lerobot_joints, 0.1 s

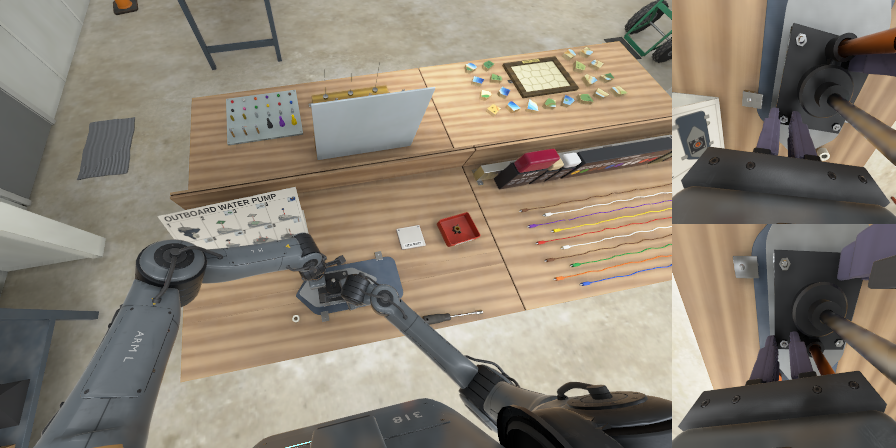R joints -11 11 -32 98 -23 -79 136, 282 -70 80, 3 5 -100, 98 17 4, 19. L joints 65 5 -123 77 -49 -14 -108, 360 21 79, -3 -4 -100, -100 1 3, 17. Torso joints 659. Base. Head -12 69. Camera 215 -11 966, 36 -7 -93, -20 -98 0
{"right_j1.pos": -11.2, "right_j2.pos": 11.1, "right_j3.pos": -32.4, "right_j4.pos": 97.9, "right_j5.pos": -22.7, "right_j6.pos": -78.6, "right_j7.pos": 136.4, "right_grip.pos": 20, "left_j1.pos": 65.4, "left_j2.pos": 5.4, "left_j3.pos": -123.2, "left_j4.pos": 76.7, "left_j5.pos": -48.8, "left_j6.pos": -14.2, "left_j7.pos": -108.3, "left_grip.pos": 18, "t1.pos": 659.2, "forward.pos": 0.0, "left.pos": 0.0, "turn_left.pos": 0.0, "pan.pos": -11.6, "tilt.pos": 68.8}

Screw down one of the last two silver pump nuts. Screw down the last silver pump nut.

{"right_j1.pos": -11.2, "right_j2.pos": 11.1, "right_j3.pos": -32.4, "right_j4.pos": 97.9, "right_j5.pos": -22.6, "right_j6.pos": -78.5, "right_j7.pos": 136.4, "right_grip.pos": 26, "left_j1.pos": 65.4, "left_j2.pos": 5.4, "left_j3.pos": -123.2, "left_j4.pos": 76.6, "left_j5.pos": -48.7, "left_j6.pos": -14.1, "left_j7.pos": -108.5, "left_grip.pos": 26, "t1.pos": 659.1, "forward.pos": -0.1, "left.pos": 0.2, "turn_left.pos": 0.0, "pan.pos": -11.5, "tilt.pos": 68.8}
